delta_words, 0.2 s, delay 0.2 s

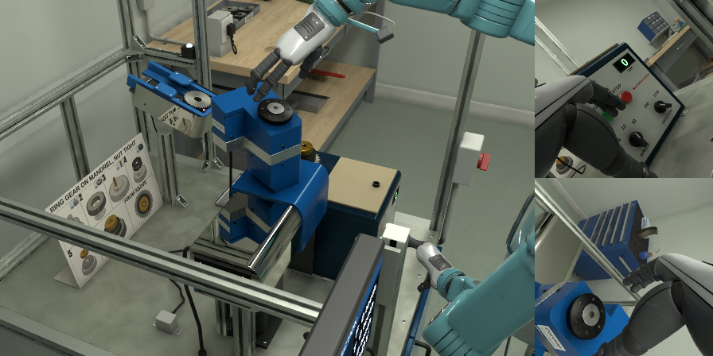R 23 435 897, -32 88 34, -73 0 -68, 96, tips 15 -10 123, 21 104 125, 4 104 126. L 336 930 959, -27 79 55, 34 62 -71, 91, tips 15 6 124, 21 -100 126, 4 -99 126. Base. Camera 1030, 0 58 82, 100 0 0

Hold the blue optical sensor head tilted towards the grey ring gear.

R left 10 down 39 away 13 tipaway 0t500500500m500500500 L right 0t500500500i500499500m500499500 B500500500
